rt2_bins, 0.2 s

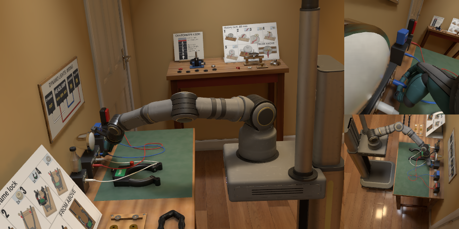R 659 -148 37, 50 9 -86, -7 -99 -14, 0, tips 14 29 90, 16 46 91, 6 37 54. Base. Camera 231 1264 738, 9 -93 -35, -99 -6 -8

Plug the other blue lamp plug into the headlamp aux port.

0 131 128 128 128 128 126 254 128 131 125 128 126 125 128 128 128 128 128 128
